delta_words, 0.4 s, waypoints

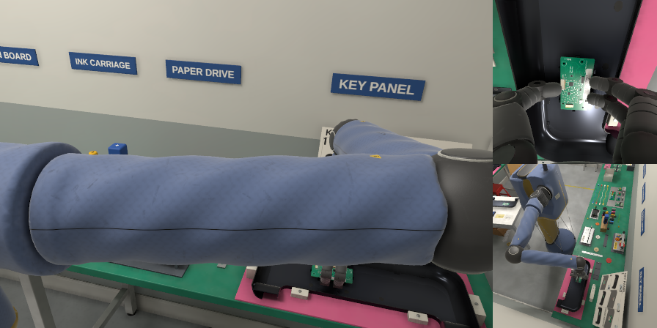R 230 662 718, 0 100 -1, -25 -1 -97, 42, tips 0 -33 159, 15 32 160, -15 32 160. Base. Camera 680, 1 45 89, 100 -2 0

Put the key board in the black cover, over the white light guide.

R right 0 tipaway 0 open 6t500497500i500502500m500502500 B500500500
